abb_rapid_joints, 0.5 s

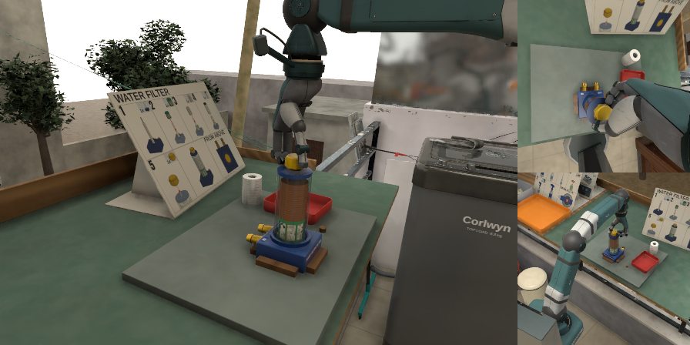R joints 8 25 66 90 47, 576 -33 187, -36 49 -80, 46 -65 -60, 26, tips 14 30 125, 23 69 96, 4 72 101. Torso joints 572. Base. Camera 477 495 351, 28 -90 -32, -95 -31 4
MoveAbsJ [7.5,24.5,65.7,90.1,46.8], vmax, fine, tool0;
g_MoveTo 25.6;
Set_thumb [13.5,30.0,124.5];
Set_index [22.8,69.0,96.2];
Set_middle [4.3,72.2,101.0];
Set_torso [571.6];
Set_base [0.0,0.0,0.0];

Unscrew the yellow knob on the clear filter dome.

MoveAbsJ [5.1,29.4,58.5,92.4,-13.3], vmax, fine, tool0;
g_MoveTo 10.8;
Set_thumb [13.3,41.8,121.5];
Set_index [22.7,68.4,96.0];
Set_middle [4.5,70.6,101.0];
